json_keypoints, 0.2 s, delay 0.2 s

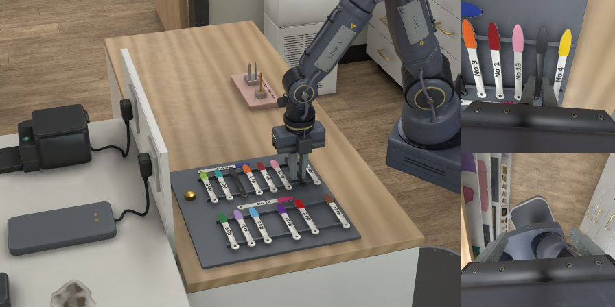R 251 -169 281, 0 0 -100, -31 -95 0, 110. L 215 478 28, 0 0 -100, -55 -83 0, 11. Base. Camera -666 1672 1000, 57 -63 -53, -75 -66 -2
{"right": {"points": [251.1, -169.3, 401.3, 270.6, -107.1, 281.4, 230.8, -230.8, 281.1]}, "left": {"points": [215.4, 478.1, 148.5, 206.7, 465.2, 28.5, 223.9, 491.2, 28.5]}, "base": [0.0, 0.0, 0.000]}

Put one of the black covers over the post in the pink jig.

{"right": {"points": [251.0, -169.2, 401.3, 270.6, -107.0, 281.4, 230.8, -230.8, 281.2]}, "left": {"points": [231.0, 466.7, 179.8, 223.0, 454.7, 59.8, 238.8, 478.8, 59.8]}}
